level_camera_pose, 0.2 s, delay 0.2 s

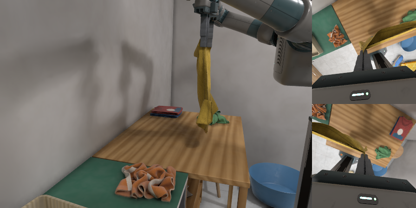R 280 -7 1270, 0 100 0, 4 0 100, 3. L 200 -9 1015, 0 100 -1, 53 0 85, 3. Base. Camera 1254, 0 24 97, 100 -1 0
R570498567500600500504500600003 L550498504500600499553500585003 B500500500

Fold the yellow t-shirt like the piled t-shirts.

R570498567500600501504499600000 L550498504500600499553500585000
